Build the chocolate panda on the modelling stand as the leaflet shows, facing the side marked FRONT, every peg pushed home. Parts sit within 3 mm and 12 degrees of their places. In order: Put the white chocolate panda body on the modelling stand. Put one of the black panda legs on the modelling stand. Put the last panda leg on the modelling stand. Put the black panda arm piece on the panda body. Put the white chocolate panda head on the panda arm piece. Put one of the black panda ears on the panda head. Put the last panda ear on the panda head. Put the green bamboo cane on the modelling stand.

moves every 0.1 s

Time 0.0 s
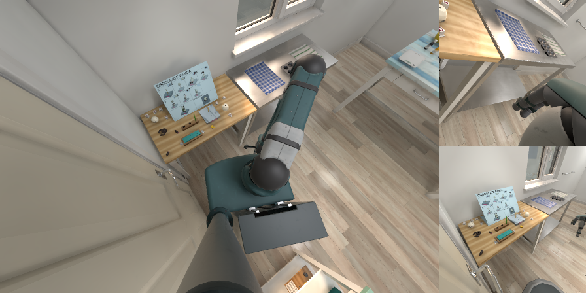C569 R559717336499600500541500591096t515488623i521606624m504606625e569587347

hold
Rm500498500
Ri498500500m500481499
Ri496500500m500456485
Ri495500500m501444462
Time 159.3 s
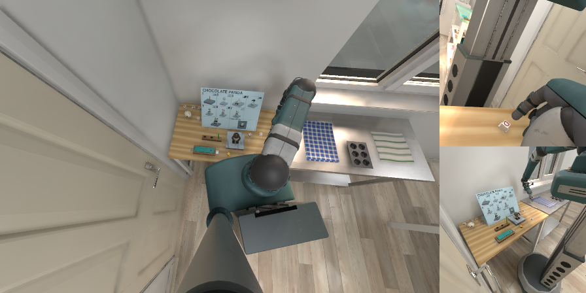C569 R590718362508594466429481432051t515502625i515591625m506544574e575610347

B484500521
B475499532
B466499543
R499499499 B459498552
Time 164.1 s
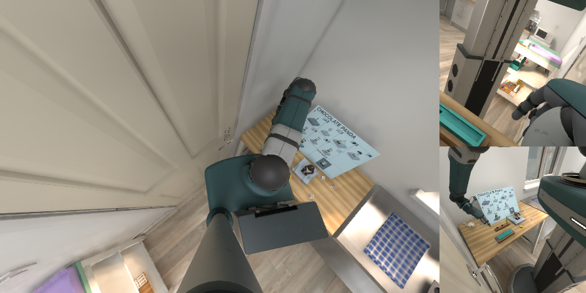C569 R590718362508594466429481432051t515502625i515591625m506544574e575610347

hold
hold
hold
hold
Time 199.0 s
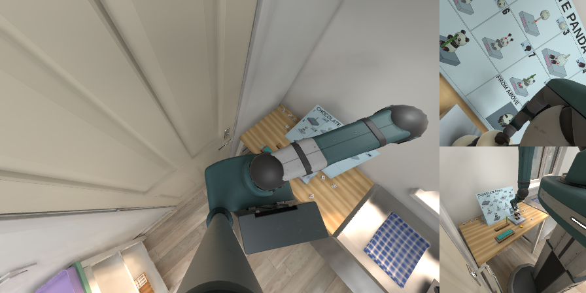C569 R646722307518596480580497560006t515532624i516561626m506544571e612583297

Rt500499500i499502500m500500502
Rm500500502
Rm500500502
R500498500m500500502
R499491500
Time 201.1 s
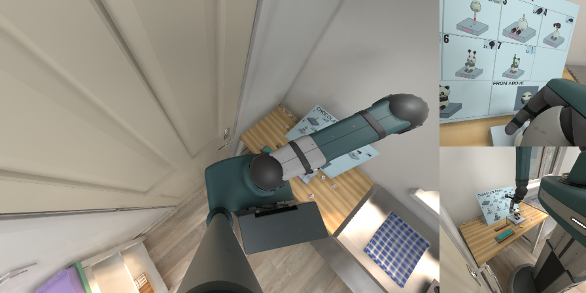C569 R631719319493594534599511491011t515529624i515565626m506544574e609578301

R474514506521521497500
R483521508515512498500
R491515506508506499500
hold
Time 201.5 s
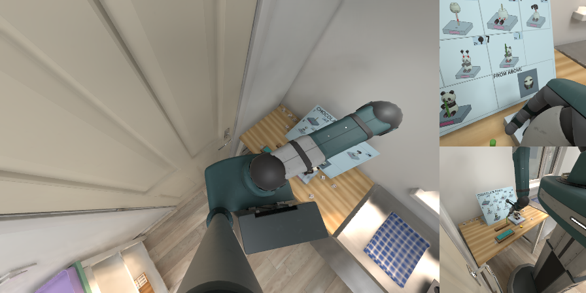C569 R625724322502586551597512477011t515529624i515565626m506544574e611591306

R499500500
hold
R500502501
R502507505500499500500
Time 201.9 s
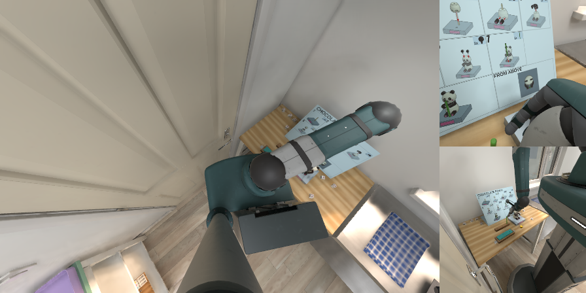C569 R625725323502586551597512477011t515529624i515565626m506544574e611591306

R503511508500498500500
R503511509500498500500
R501510507500498500500
R500506503
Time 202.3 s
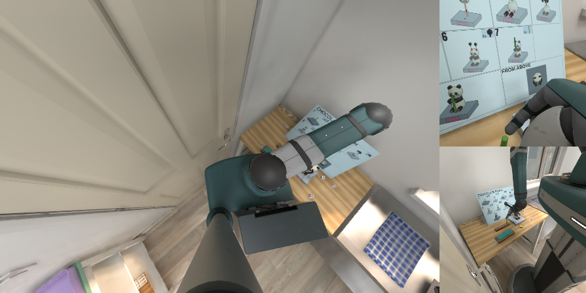C569 R626730326500586551597512479011t515529624i515565626m506544574e611596308

hold
hold
Rt500506500i500493500
hold
Ri501493500
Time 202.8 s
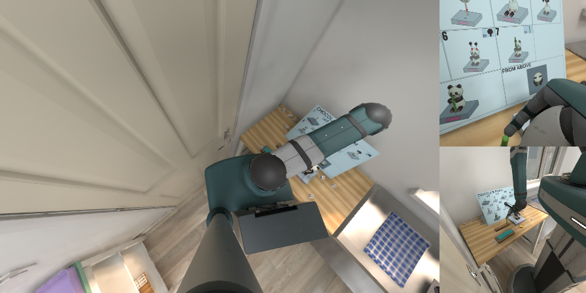C569 R626730326500586551597512479005t515532625i515561626m506544574e611596309

Rt500505500i501493500
Rt500505500i501493500
Ri501493499
Rt501503499
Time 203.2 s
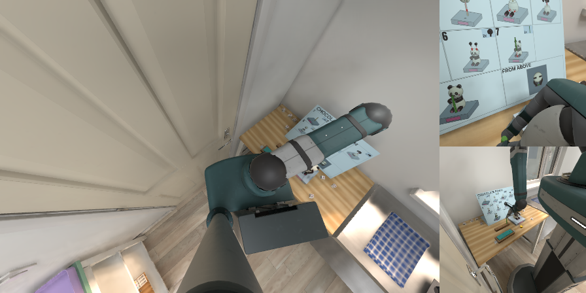C569 R626730326500586551597512479000t515535625i516555627m506544574e611596309

Rt501506498i501494498m500500498
Rt501506497m500500497
R500496500m500500497
R500493500t501507498i500498499m500500497
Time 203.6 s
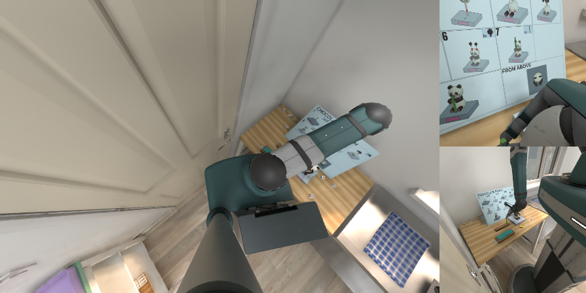C569 R626730326500586551597512479000t515534625i517552626m506544572e611595309

R500490500
R500489500m500500497
R500487500
R501485499500500500500
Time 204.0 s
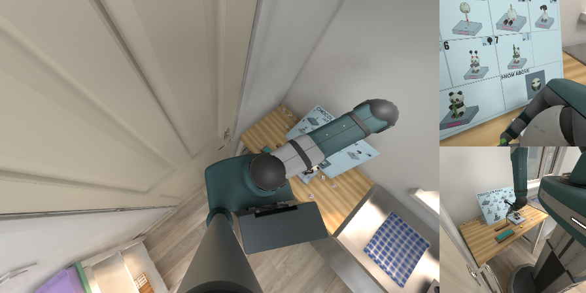C569 R626724326500586551597512479000t515533625i517551625m506544568e610590308

R503479492499501501500
R507474482497503502500
R510477467495506505500
R512484456494508507500
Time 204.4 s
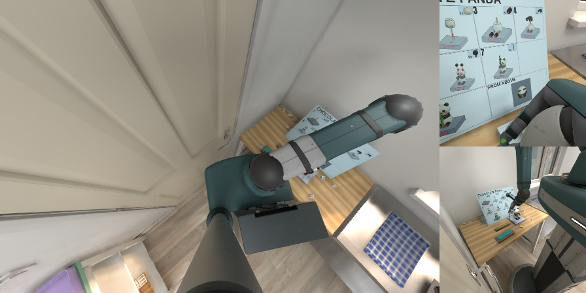C569 R629715318500588547596514474000t515533625i517551625m506544568e609578300

R512485453496509504500
R512482456498510499500
R515480467501509493500
R519481478502507490500
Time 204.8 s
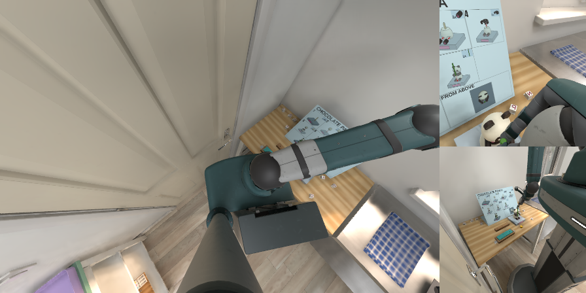C569 R635707301507589545591513461000t515533625i517551625m506544568e609570287

R516494486502505491500
R511506491502504493500
R505508496
R502503498
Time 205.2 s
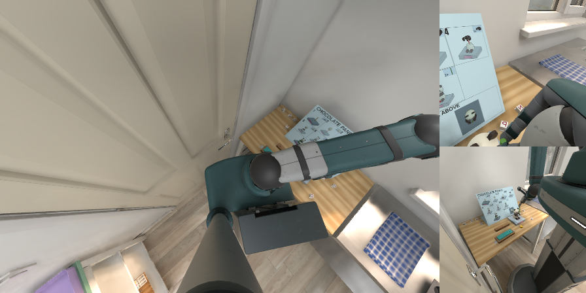C569 R640707297518587546590505456000t515533625i517551625m506544568e612574284

R500500499500500499500
hold
hold
R500505499502502500500
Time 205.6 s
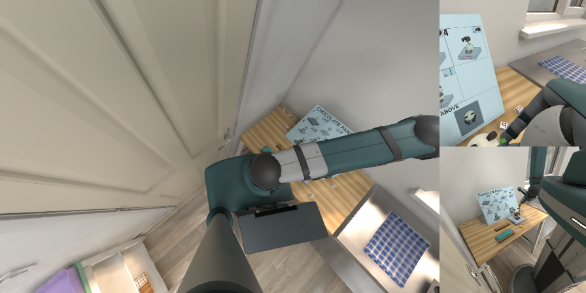C569 R640707296519587546590504456000t515533625i517551625m506544568e612574283

R499511499503504501500
R499518499503503501500
R499522500
R500524500
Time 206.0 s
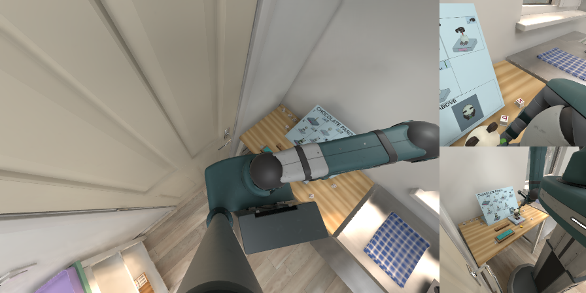C569 R640714296520585549588507452000t515533625i517551625m506544568e615582284

R500523500
R499519499
R499513499
R500507499
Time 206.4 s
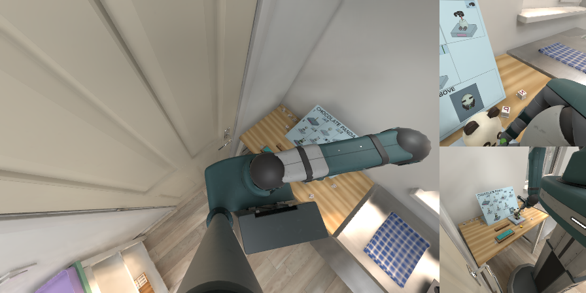C569 R639722296520585549588507452000t515533625i517551625m506544568e617590284

hold
hold
hold
R499502500
R499505500501501500500
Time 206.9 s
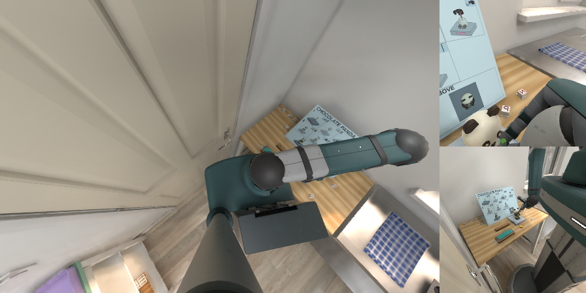C569 R640723296520585548588506452000t515533625i517551625m506544568e618591284

R500506500
R501506500
hold
hold
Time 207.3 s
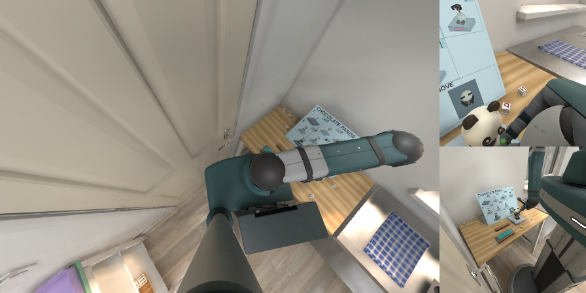C569 R640725296520585549587507452000t515533625i517551625m506544568e618594284

hold
R499504500
R499508500
R500509500
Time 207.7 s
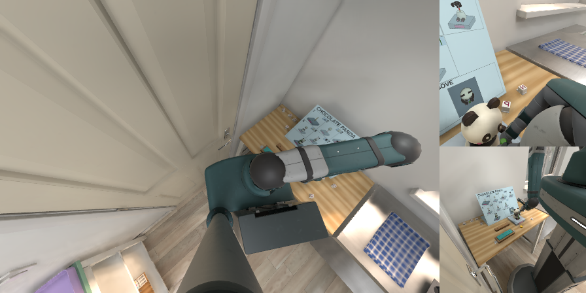C569 R639727296520585549587507452000t515533625i517551625m506544568e619596284

R500507500
R499504500
hold
hold
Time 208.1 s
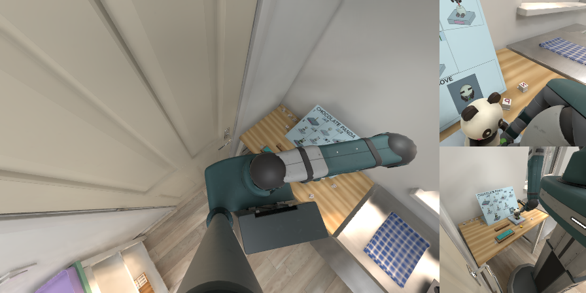C569 R639729296521585549587507452000t515533625i517551625m506544568e619598284

hold
Rt501506499
Rt500502499i500499500
Rt500499500i500501501
Rt500497500i499503501
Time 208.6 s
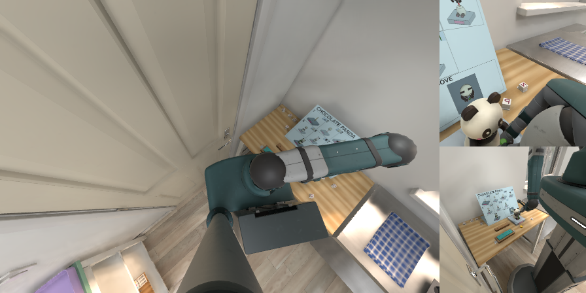C569 R639729296520585549587507452001t515532625i517552626m506544568e619598284

Rt500495500i499505501
Rt500493500i498517501m500500503
Rt500496499i498512500m500500505
Rt500502500i499506499m500500505
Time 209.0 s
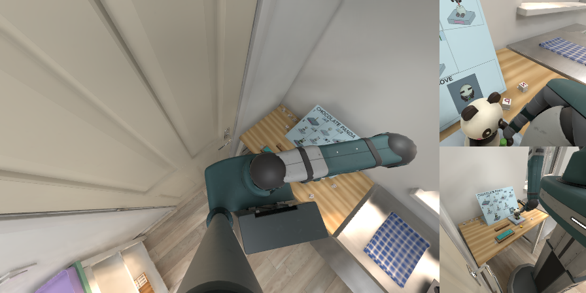C569 R639729296520585549587507452012t515526625i515563627m506544570e619598284

Rt500505500i500499499
Rt500505500m500500502
hold
hold
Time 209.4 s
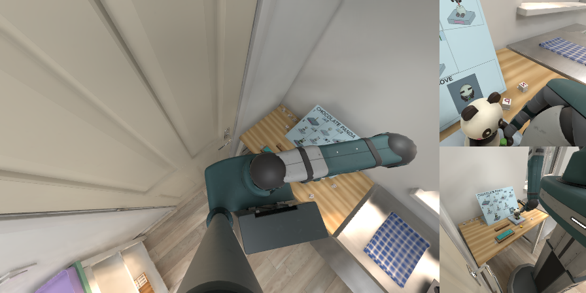C569 R639729296520585549587507452007t515531625i515562626m506544574e619598284

R500499499
R499491497
R498482495500501500500
R497479493500502500500
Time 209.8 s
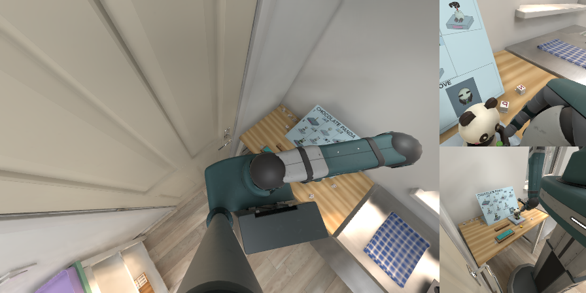C569 R639725295521585549587507451007t515531625i515562626m506544574e618594283

R496479492500502500500
R496480491500502500500
R496482491500502500500
R497489494500502500500
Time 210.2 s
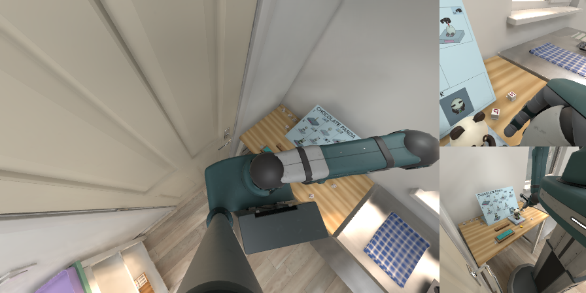C569 R637717291523585548585507448007t515531625i515562626m506544574e617585280

R499496498
hold
hold
hold
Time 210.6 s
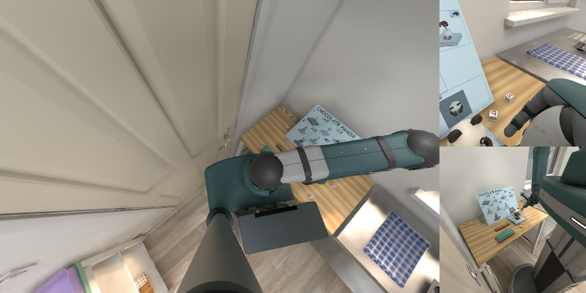C569 R637716291523585548585507447007t515531625i515562626m506544574e616584280

hold
R500485500t500496500i500505500
R500471500t500484500i500517500
R500465500t500483500
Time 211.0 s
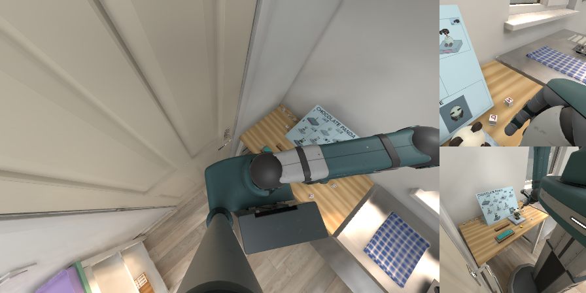C569 R637711291523585548585507447009t515530625i515564626m506544574e614578279

R499468500i500512499
R500480501
R500494501
hold
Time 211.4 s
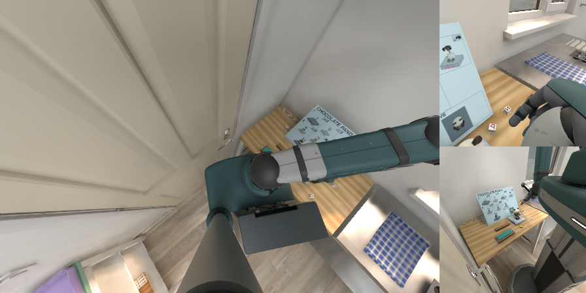C569 R637700291523585548585507447032t515514625i515579625m506544574e610568279

hold
hold
hold
hold
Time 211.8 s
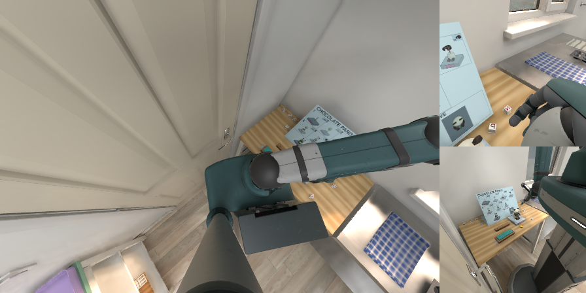C569 R637701291523585548585507447032t515514625i515579625m506544574e610568279

hold
hold
hold
hold
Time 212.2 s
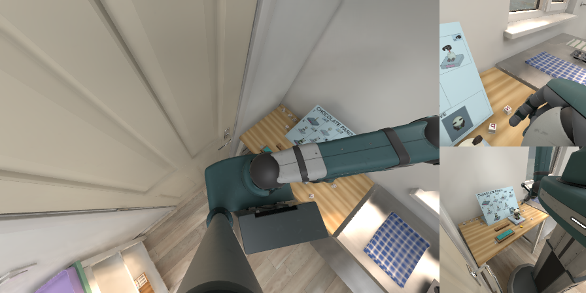C569 R637701291523585548585507447032t515514625i515579625m506544574e609568279

hold
hold
hold
hold
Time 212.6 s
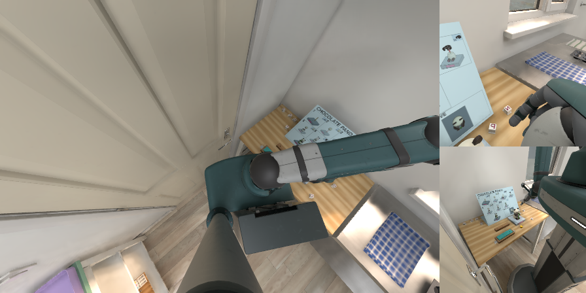C569 R637701291523585548585507447032t515514625i515579625m506544574e609568279

done
